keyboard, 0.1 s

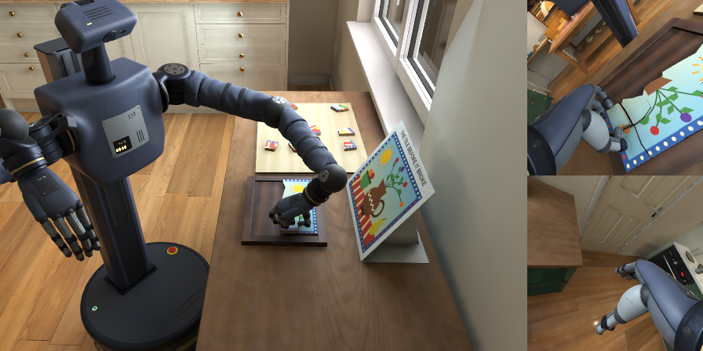R -363 578 580, 0 100 0, 77 0 -64, 96, tips 15 -12 123, 21 106 124, 4 106 125, -13 107 122, -28 104 102. L 68 861 883, 1 100 1, 99 -1 -12, 25, tips 17 -19 107, 16 -74 108, 6 -45 62, -10 -43 56, -22 -42 51. Base. Camera 891, -1 61 79, 100 1 0

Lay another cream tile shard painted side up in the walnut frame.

L> d1 f1 w1 x15
